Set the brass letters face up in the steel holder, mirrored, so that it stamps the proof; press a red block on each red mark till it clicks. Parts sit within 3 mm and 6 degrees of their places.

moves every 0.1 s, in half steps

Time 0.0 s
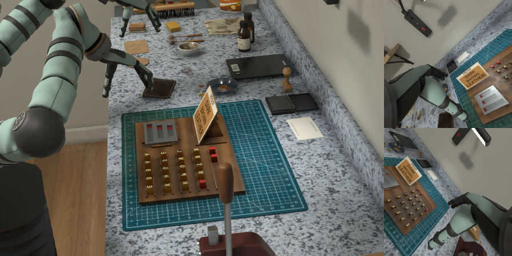C529 R454657576500600500596500527080t513490603i518589604m503590605e422639500 L455654661500600500404500473081t513510603i518411604m503410605e387638707

R497496501 L497498501
B499495500
B497483500
B495470500
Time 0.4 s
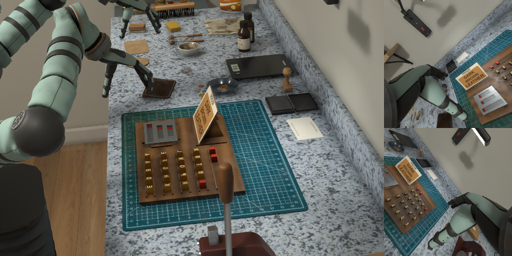C529 R454657574500600499596500527080t513490603i518589604m503590605e422639497 L456655659500600499404500473081t513510603i518411604m503410605e387638704

B494465500
B495471499
R498498496 L498496496 B498485499
hold
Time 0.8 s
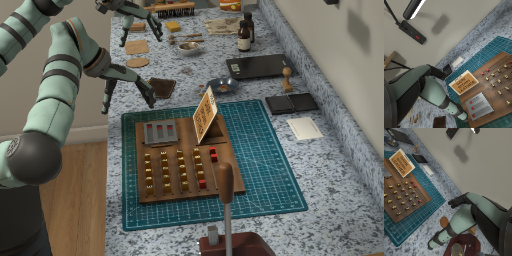C529 R456657557500600502596500527080t513490603i518589604m503590605e423639485 L458653641500600501404500473081t513510603i518411604m503410605e389638692

R494494535
hold
hold
hold
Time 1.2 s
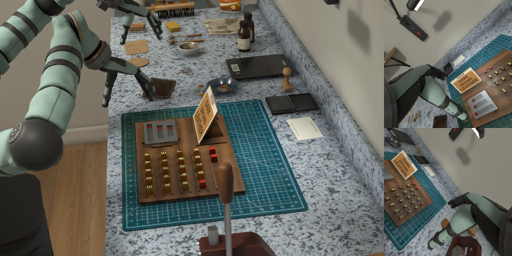C529 R455657563500600500596500527080t513490603i518589604m503590605e424639485 L457654648500600499404500473081t513510603i518411604m503410605e389638692

hold
hold
hold
hold
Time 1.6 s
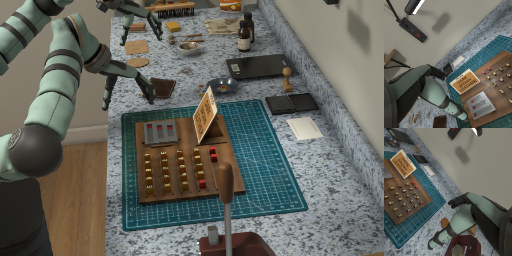C529 R456657561500600500596500527080t513490603i518589604m503590605e424639485 L457654646500600500404500473081t513510603i518411604m503410605e389638692

hold
L504506489500502500500
L521530466498504503500e517498482
L543564444497508505500e528494467
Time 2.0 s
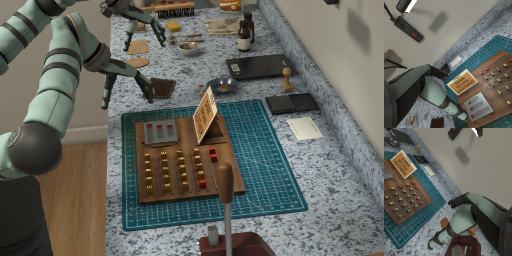C529 R455657561500600500596500527080t513490603i518589604m503590605e423639485 L461659641498600499403498475081t513510603i518411604m503410605e390638690

L560590431496512502500e539498455
L566606432498514499500e541498448
L560602442500516496500e536498449
L548584460501516494500e529500457
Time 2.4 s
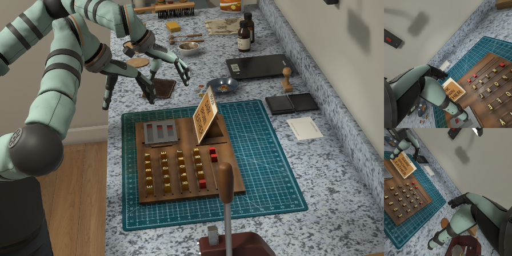C529 R456657561500600500596500527080t513490603i518589604m503590605e424639485 L475682628497600500401497486081t513510603i518411604m503410605e398637679

L529552477501512494500e517498470
L509522492
hold
L499498502499500497500
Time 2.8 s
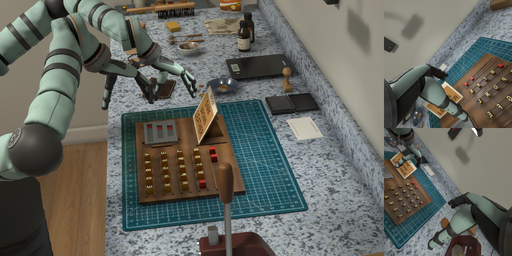C529 R456657561500600500596500527080t513490603i518589604m503590605e423639485 L477687626499600500401499489081t513510603i518411604m503410605e400636675

L499498502
hold
Lm500502500
Li498500500m500517498
Li496500500m500540486
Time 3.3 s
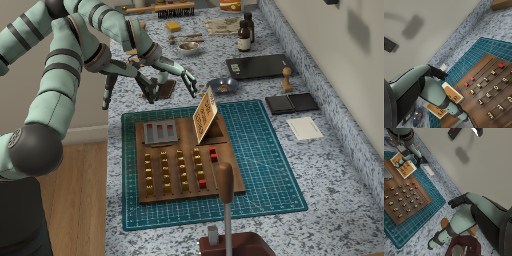C529 R456657561500600500596500527080t513490603i518589604m503590605e423639485 L478687626500600500401500489081t513510603i517411604m503415605e400636676

Li496500500m501548466
Li497500500m502535461
Lm502515471
Lm501503487
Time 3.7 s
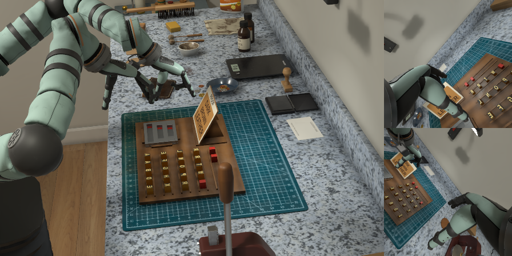C529 R456657561500600500596500527080t513490603i518589604m503590605e423639485 L478687626500600500401500489061t513510603i513411604m505463567e400636676

hold
Lt500499500i500501500
L497500501t500494501i500506501m500500499
L497506501t500488501i500511501
